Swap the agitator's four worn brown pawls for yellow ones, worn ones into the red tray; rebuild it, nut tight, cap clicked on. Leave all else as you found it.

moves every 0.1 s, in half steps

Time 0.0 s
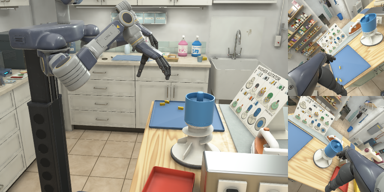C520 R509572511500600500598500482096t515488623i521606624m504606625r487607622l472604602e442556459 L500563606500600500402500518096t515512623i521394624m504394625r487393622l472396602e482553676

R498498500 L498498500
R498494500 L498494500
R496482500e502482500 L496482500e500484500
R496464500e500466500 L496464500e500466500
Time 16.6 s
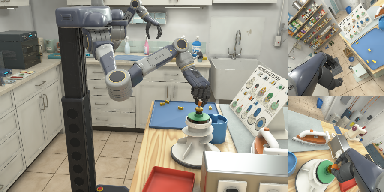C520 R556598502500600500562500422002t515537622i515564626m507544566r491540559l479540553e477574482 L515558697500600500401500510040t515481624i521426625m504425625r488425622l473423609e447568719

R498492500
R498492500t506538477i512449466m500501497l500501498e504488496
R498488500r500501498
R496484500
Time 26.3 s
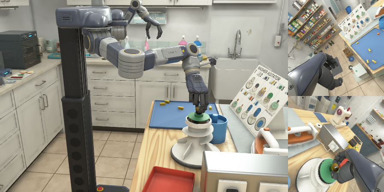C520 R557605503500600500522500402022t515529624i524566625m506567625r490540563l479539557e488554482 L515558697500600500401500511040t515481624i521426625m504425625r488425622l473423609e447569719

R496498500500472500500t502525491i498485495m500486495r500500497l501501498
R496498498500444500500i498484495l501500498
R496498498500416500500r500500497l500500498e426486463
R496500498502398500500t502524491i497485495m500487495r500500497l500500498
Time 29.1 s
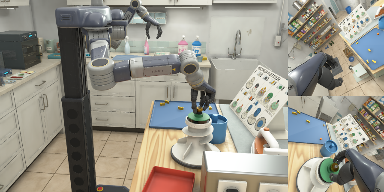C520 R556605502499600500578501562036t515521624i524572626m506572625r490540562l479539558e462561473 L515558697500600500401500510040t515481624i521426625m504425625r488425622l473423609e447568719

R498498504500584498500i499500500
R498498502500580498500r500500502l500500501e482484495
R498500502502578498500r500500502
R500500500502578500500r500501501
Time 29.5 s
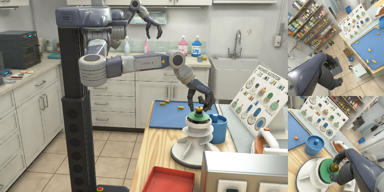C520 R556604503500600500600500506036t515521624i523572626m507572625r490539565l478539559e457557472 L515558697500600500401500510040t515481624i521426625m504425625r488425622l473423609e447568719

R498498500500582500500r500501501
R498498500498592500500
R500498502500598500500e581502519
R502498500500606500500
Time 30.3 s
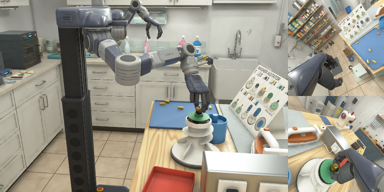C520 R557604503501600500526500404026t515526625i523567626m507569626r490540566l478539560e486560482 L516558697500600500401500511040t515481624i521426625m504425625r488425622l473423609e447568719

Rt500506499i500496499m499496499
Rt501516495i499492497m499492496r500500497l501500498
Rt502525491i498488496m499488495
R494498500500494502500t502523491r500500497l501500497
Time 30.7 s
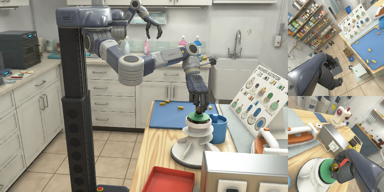C520 R557604503501600500522500402022t516529624i524565625m506567625r490540564l479539558e488560483 L515558697500600500401500511040t515481624i521426625m504425625r488425622l473423609e447569719

R494498498500470500500t501521493i498488497m500488496r500500497l501500497e475488483
R496498498500440500500t501518494r500500497
R494498498500412500500t500517495i499489497m500489497r500500497l501500498e422488461
R494500498502396500500i499490497m500490497r500500497l500500498
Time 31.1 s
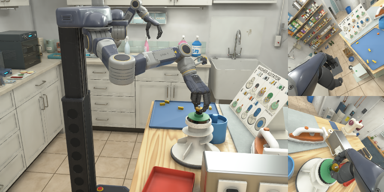C520 R557604503500600500559500419022t516529624i524565625m506567625r490540561l479539555e477558477 L515558697500600500401500511040t515481624i521426625m504425625r488425622l473423609e447569719

R494500498502394500500t500517495m500491497l500500498e403492468
R496500498500398500500i498491497r500501497l500500498e417478475
R496500498500406500500t499516495l500501498
R496500498500416500500e456494492
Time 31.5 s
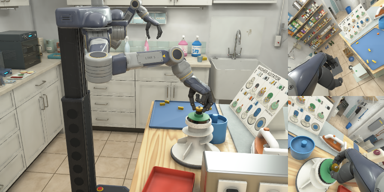C520 R556604503499600500598501482022t516529624i524565625m507567625r490540558l479540553e460554471 L515558697500600500401500510040t515481624i521426625m504425625r488425622l473423609e447569719

R496500496502420498500
R496500496502422498500r500501499l500501499
R498498496502422500500
R498500496500420500500
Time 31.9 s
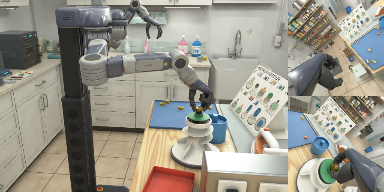C520 R556604503499600500592501540022t516529624i523565625m507567625r490541557l478541551e458557472 L515558697500600500401500511040t515481624i521426625m504425625r488425622l473423609e447569719

R500500496500412498500r499502499l500501499
R500498496500404500500
R500498496502396500500
R500498498502390500500t499514496i499492498m500492497e603484534
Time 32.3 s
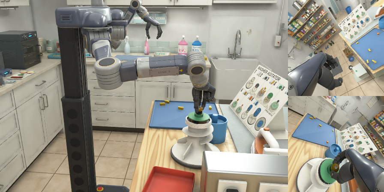C520 R556604502500600500543501590022t516529624i524565625m507567625r490543556l478542551e472561476 L515558697500600500401500511040t515481624i521426625m504425625r488425622l473423609e447568719

R502498498502400500500t499506498i500497499m500497499
R502498500500420500500t500499500i500501500m500501500
R500498500500450498500t500498500i500502500m500502500e553480526
Rt499497500i499503500m500503500
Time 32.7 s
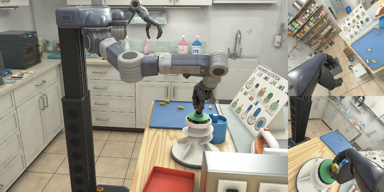C520 R556604502500600500486500599026t517526624i524567625m507568625r490543556l478542550e489556483 L515558697500600500401500511040t515481624i521426625m504425625r488425622l473423609e447568719

R498498500500514500500t499497500i500504500m500504500
R496498500500546500500t499495500i500505500m500504500r500498503l501498502
R496500498500578500500t499497500r501497504l501497503e422522465
R496500498500600500500i500502500r500498506l500499504
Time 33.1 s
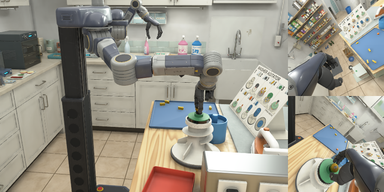C520 R557604502500600500518500598035t516522624i524572625m507572625r490541558l478540552e480559478 L515558697500600500401500511040t515481624i521426625m504425625r488425622l473423609e447569719

R494500500500606498500r500499504l500499503e401518468
R496498500500606498500l500500506
R498498502500598498500r500500502e429492483
R498498504500588498500r500500502l501500504
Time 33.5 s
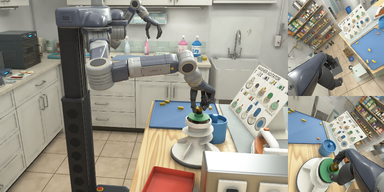C520 R556604502499600499582501557036t515522624i524572625m507573625r490540562l478539558e461560473 L515558697500600500401500510040t515481624i521426625m504425625r488425622l473423609e447568719

R498498502502582498500r500500502
R498498502502580498500r500500502
R498500502500578500500r500500502e506488498
R498500500500578500500r500500502
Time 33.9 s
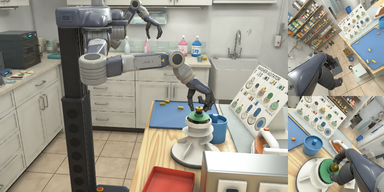C520 R556604503500600500600500500036t515522624i524572625m507573625r490540565l479539560e458556471 L515558697500600500401500511040t515481624i521426625m504425625r488425622l473423609e447568719

R498498500500586500500
R500498500500594500500
R500498500500602500500e591500524
R500498500500608500500
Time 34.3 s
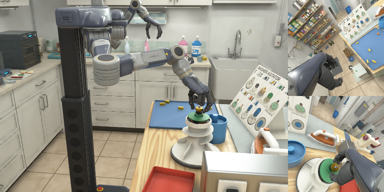C520 R556604503500600501576500436036t515522624i524572625m507573625r490540566l479539560e470557474 L515558697500600500401500510040t515481624i521426625m504425625r488425622l473423609e447568719

R500498500498602502500t500504500i500495500m500494500e602504542
R498500502498586502500
R496500500498558502500t500504500i500495500
R494500500500526502500t500504500i500495500
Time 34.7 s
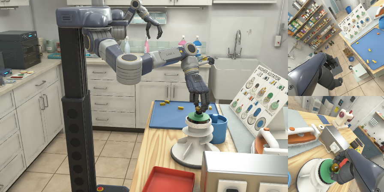C520 R557604503501600500524500403027t515525624i524568625m507568626r490540566l479539560e487559482 L516558697500600500401500511040t515481624i521426625m504425625r488425622l473423609e447569719

Rm500499499
Rt500503500i499500500
Rt500503499i499497499m499497499
R498500500500484502500t500509497i499494498m499494498r500500498l500500498
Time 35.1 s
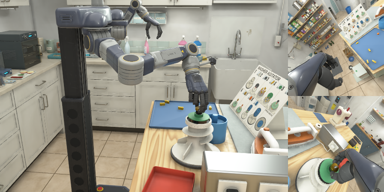C520 R556604503500600500521500402025t516527624i524567626m507568625r490540566l479539560e488559483 L515558697500600500401500511040t515481624i521426625m504425625r488425622l473423609e447569719

R498500500500458500500t501515495i499490497m499491497r500500497e467490479
R496498498500428500500l501500497
R496498498500404500500t500509498i499493499m500495499r500500497e410490458
R496500498502396500500t500510498m500495499r500500497l501501497e402488462
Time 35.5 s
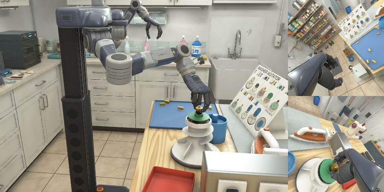C520 R556604503500600500566500425022t516528624i524566625m506566625r490540563l479539557e475557476 L515558697500600500401500511040t515481624i521426625m504425625r488425622l473423609e447569719

R496500500502398500500t500512497i499493498m500494498
R496500500502402500500t500515496i499491497m500493497r500500497l500500498e425484481
R496500498502412498500r500501497l500500498
R496500498502420498500l500500498e468494495
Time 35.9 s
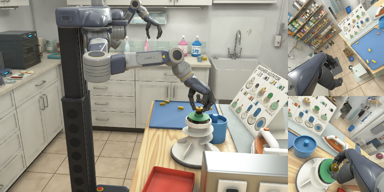C520 R556604503500600500599500489022t516528624i524566625m506566625r490540559l479540554e459554471 L515558697500600500401500510040t515481624i521426625m504425625r488425622l473423609e447568719

R496498500502422500500t499514496m500493498r500501498l500501498
R498498498502422500500
R498500498502422500500r500501498l500501498
R498498498500418500500
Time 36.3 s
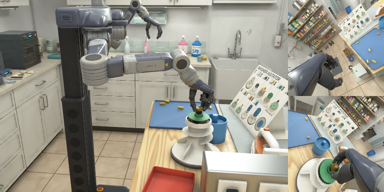C520 R556604502500600500589500546022t515528624i524566625m506566625r490541557l479541552e459557472 L515558697500600500401500511040t515481624i521426625m504425625r488425622l473423609e447568719

R498498498500410500500
R500500498502402500500r499501499
R500500498502394500500
R500498500500394500500t500510497i499494498m500495498e606478536
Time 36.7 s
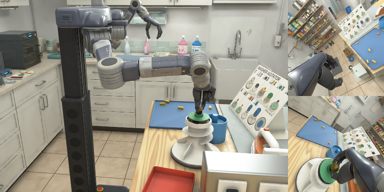C520 R556604502500600500535500594022t515528624i524566625m506566625r490542556l478541551e475560476 L515558697500600500401500511040t515481624i521426625m504425625r488425622l473423609e447568719

R500498500500408500500t500503500i500498500m500499500r501500500
R500498500500430502500t500499500i500501500m500501500
R498498500500462502500t499498500i500502500m500503500
R496498500498494502500t499497500i500503500m500504500
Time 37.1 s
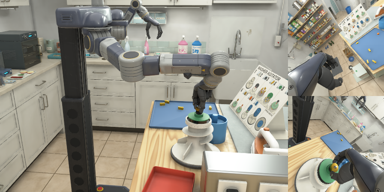C520 R557604502500600501484499599026t516526624i524567625m506567625r491542556l478541551e490556483 L516558697500600500401500511040t515481624i521426625m504425625r488425622l473423609e447568719

R496498500498530500500t499497500i500504500m500505500e471500483
R496500500500560500500m500503500
R494500498500588500500t500498500r499499502l500499501
R494500498500604500500t500498500m500501500l501498503e400522464
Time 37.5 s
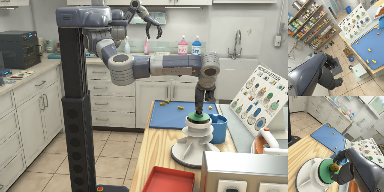C520 R557604502500600499525501597033t515524624i524571625m506572625r491542556l478541551e478559477 L515558697500600500401500511040t515481624i521426625m504425625r488425622l473423609e447569719

R496498500500608500500r499499506l500498505
R498498502500604500500i499501500r500499504
R498498504500594498500t500499500e435488485
R498500502500586498500r500500502l501500502
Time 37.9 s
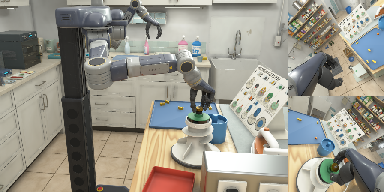C520 R556604502499600500586501551035t515522624i524572625m506572625r490540561l478539556e460559472 L515558697500600500401500510040t515481624i521426625m504425625r488425622l473423609e447568719

R498498502500582498500r500500502l501500502e476482493
R498498502500578498500
R498498500500578500500r500500502l500500502
R498500500500582500500r500500502
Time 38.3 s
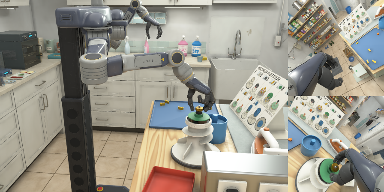C520 R556604502499600500600501494035t515522624i523572625m506572625r490540563l479539558e458555471 L515558697500600500401500511040t515481624i521426625m504425625r488425622l473423609e447568719

R498500502500588500500r500500502l500500502
R500498502500596500500r500500502
R500498500500604500500e595502528
R500498500498608500500t500503500i500497500m501497500
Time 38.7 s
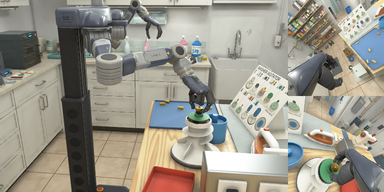C520 R556604503500600501571500430035t515522624i523572625m506572625r490540566l479539560e473557475 L515558697500600500401500510040t515481624i521426625m504425625r488425622l473423609e447568719

R498498500498596500500t500504500i500495500m501495500e594506542
R496500500500576502500t500504500
R496500500500546502500t500504500i500495500m500495500
Ri500496500m500496500
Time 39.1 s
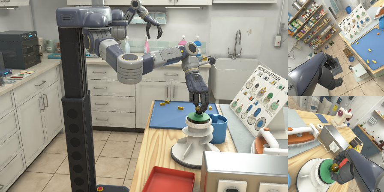C520 R557604503501600500522500402027t515526624i523568626m507568626r490540566l479539560e487558482 L516558697500600500401500511040t515481624i521426625m504425625r488425622l473423609e447569719

Rt500503500i500499500m500499500
Rt500501499i500498499m499498499
R496500500500496502500t500508498i500495499m499495498r500500498l500500498
R498500500500474500500t500514496i499491498m499492497r500500497l501500497
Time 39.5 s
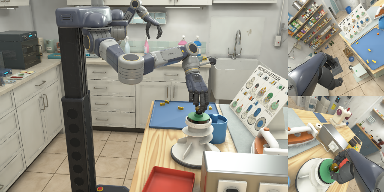C520 R556604503500600500522500403025t516527624i524567625m506567625r490540566l479539560e488558482 L515558697500600500401500510040t515481624i521426625m504425625r488425622l473423609e447569719

R496498500500446500500t500516496i499491498m500491497e455486472
R496498498500418500500t500513497m500493498r500500497l501501497
R496500498502398500500m500492498r500500497e408490462
R494500498502396500500t501515496i498492498m500492497l500500498
